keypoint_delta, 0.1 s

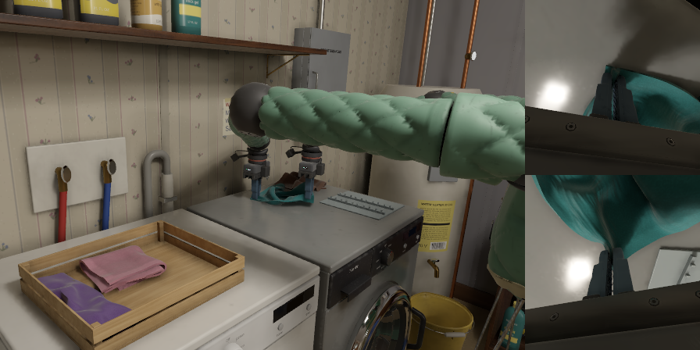R 173 404 1274, 0 100 0, 42 0 91, 4. L -8 434 1339, 0 100 0, 50 0 87, 5. Base. Camera 449, 1 26 97, 100 -4 0

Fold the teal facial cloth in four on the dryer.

R500500500498500496502500504 L500503502498499496503499504 B500500500
